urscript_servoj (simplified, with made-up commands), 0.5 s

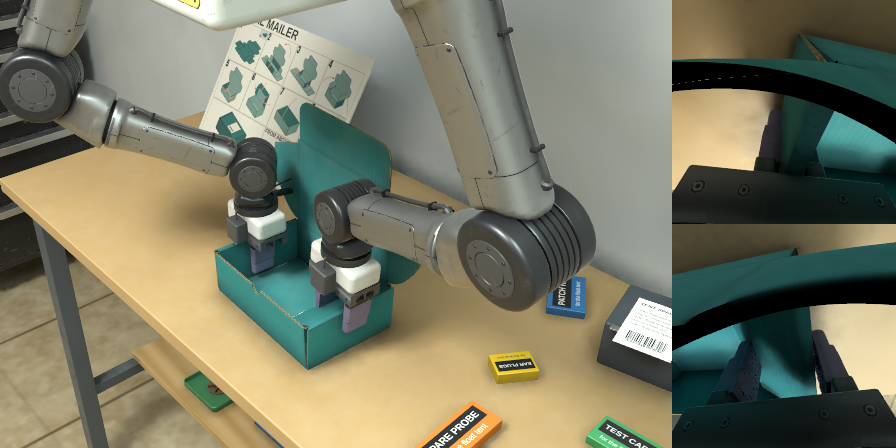R joints 9 29 -87 103 11 -69 86, 130 -66 62, 0 10 -99, -2 -99 -10, 53. L joints -27 16 -32 99 -2 -68 35, 135 151 27, 0 1 -100, -2 -100 -1, 9. Torso joints 691. Base. Camera -448 -766 773, 53 66 -53, 77 -63 0
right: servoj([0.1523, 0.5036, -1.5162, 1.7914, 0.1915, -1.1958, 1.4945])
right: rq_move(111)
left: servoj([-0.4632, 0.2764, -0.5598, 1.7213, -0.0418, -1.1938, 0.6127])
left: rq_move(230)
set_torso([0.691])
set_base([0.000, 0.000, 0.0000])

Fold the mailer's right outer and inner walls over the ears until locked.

right: servoj([0.1614, 0.4125, -1.5331, 1.6801, 0.1754, -1.4175, 1.5053])
right: rq_move(195)
left: servoj([-0.4585, 0.2718, -0.5607, 1.7007, -0.0476, -1.1843, 0.6153])
left: rq_move(255)
set_base([0.000, 0.000, 0.0003])
